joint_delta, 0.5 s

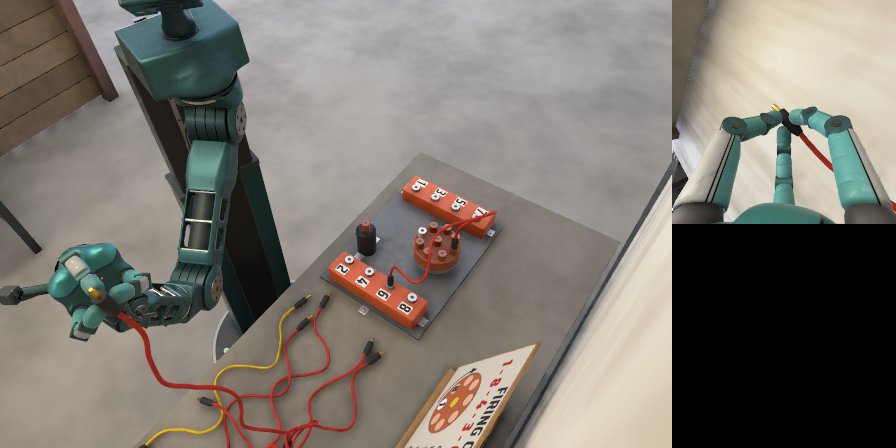R joints 44 50 99 157 -22 76, 545 -297 730, 79 11 60, 58 16 -80, 11, tips 0 -12 153, 14 8 152, -12 7 151. Torso joints 709. Base. Camera 943 -224 1180, -56 31 -77, 56 83 -8

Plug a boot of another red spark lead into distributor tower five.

R535461508510521528489t500500500i488495494m510495495 B500500500
